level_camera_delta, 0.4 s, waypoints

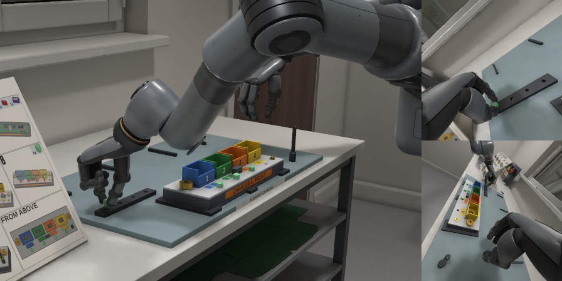R 130 356 1608, 0 100 -1, -83 -1 -55, 26, tips 17 26 123, 25 68 125, 6 68 124, -13 40 67. L -174 433 1200, -2 100 4, 90 4 -43, 0, tips 15 -35 123, 24 -58 125, 6 -44 70, -13 -40 61. Base. Camera 476, 1 26 97, 100 -4 0

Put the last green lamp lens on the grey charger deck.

R500500500500500500501t500500500i500500500m500501500r500500500 L537443530500512500500t503491498i499510496m500500497r500499497 B500500500
